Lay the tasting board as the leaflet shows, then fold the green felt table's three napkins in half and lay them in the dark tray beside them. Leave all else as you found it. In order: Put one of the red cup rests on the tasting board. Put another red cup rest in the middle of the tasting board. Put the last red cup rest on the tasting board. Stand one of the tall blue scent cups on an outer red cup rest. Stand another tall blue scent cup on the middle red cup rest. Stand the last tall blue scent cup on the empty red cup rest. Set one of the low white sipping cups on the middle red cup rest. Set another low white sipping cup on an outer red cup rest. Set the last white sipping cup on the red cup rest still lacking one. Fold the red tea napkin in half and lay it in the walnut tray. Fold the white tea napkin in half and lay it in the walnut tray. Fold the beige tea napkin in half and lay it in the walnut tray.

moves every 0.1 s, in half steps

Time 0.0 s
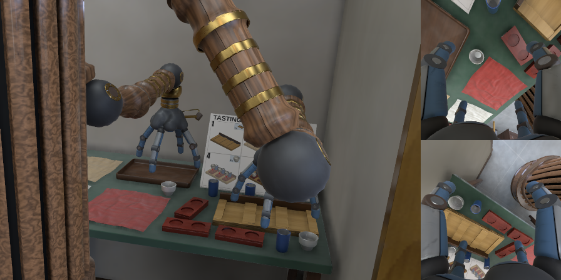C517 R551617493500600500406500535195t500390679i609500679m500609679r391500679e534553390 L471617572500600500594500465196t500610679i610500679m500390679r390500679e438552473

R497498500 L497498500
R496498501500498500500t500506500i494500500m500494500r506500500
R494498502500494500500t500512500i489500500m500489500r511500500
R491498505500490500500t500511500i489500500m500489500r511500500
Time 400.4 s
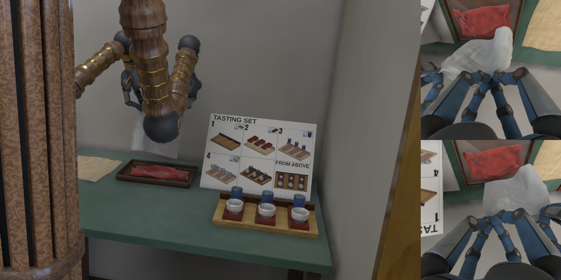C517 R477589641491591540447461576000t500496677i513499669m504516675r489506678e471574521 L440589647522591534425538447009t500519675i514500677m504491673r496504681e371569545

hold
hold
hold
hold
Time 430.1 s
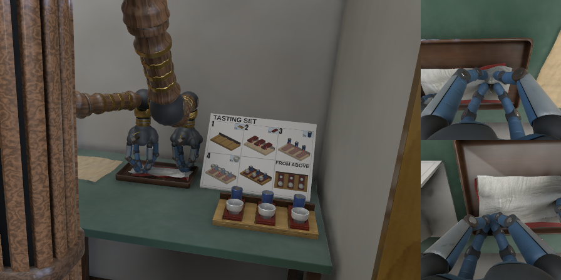C517 R484651640500600500443500582000t500492679i511500680m500507681r489500680e473565536 L441650630500600500418500443023t500521679i522500679m500479680r478500679e377564548

Lt500495500i494500499m500507499r506500499
Lt500495500i494500500m500506500r506500500
Lt500495500i495500500m500506500r505500500
Lt500495500i494500500m500506500r506500500
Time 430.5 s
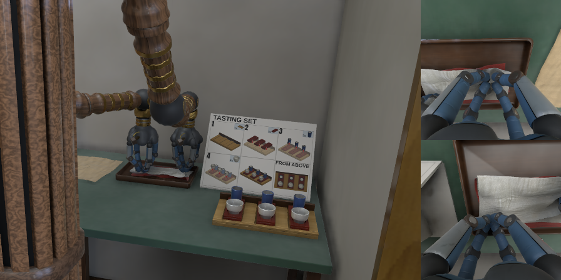C517 R484651640500600500443500582000t500492679i511500680m500507681r489500680e473565536 L441650630500600500418500443011t500515679i517500680m500485680r483500680e377564548

Lt500494500i493500499m500508499r507500499
Lt500494500i492500499m500508499r508499499
Lt500492499i496500498m499504498r509499498
Lt500492495i489500494m499511494r511499494
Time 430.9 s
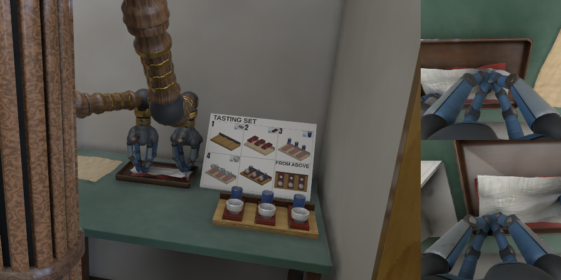C517 R484651640500600500443500582000t500492679i511500680m500507681r489500680e473565536 L441649630500600500418500443007t500513682i516500682m501487682r485501682e377564548

Lt500480488i472500483m499528483r528499483
Lt500471480i459501471m499542470r541500470
Lt500467477i454500465m499546464r546500464
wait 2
L496498495
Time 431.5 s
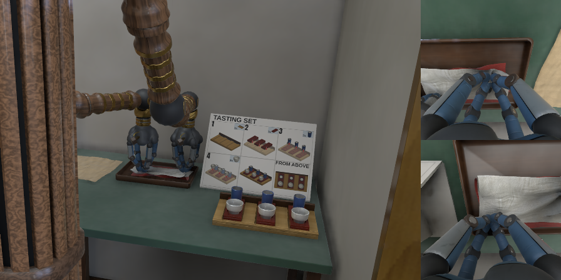C517 R484651640500600500443500582000t500492679i511500680m500507681r489500680e473565536 L441649630500600500418500443003t500512681i514500681m501489681r487501681e377564548

hold
hold
hold
hold
L496498498
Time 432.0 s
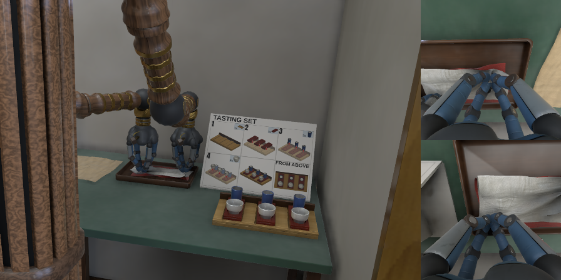C517 R484651640500600500443500582000t500492679i511500680m500507681r489500680e473565536 L441649630500600500418500443003t500511681i514500681m501489681r487501681e377565548

hold
L497498497
hold
L497498497
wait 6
